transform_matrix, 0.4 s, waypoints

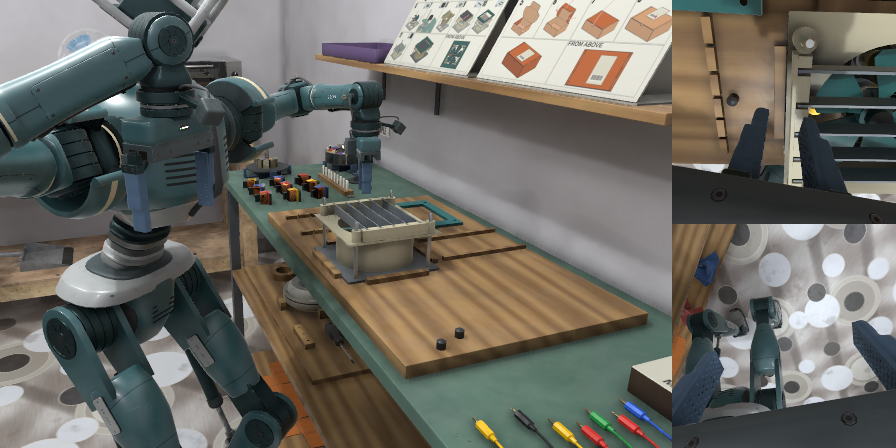R 299 -268 1099, 0 0 -100, 0 -100 0, 110. L 271 395 963, 1 0 -100, 59 -81 0, 27. Base. Camera 814 -831 1333, -43 84 -33, 89 45 1
right matrix: 1.000 0.000 0.000 0.299 0.000 -1.000 0.001 -0.268 0.000 -0.001 -1.000 1.099; gripper: 0.110
left matrix: 0.807 0.591 0.006 0.271 0.591 -0.807 0.000 0.395 0.005 0.004 -1.000 0.963; gripper: 0.027
base: 0.000 0.000 0.000

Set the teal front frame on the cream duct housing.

left matrix: 0.386 0.922 0.002 0.246 0.922 -0.386 0.009 0.461 0.009 -0.002 -1.000 0.947
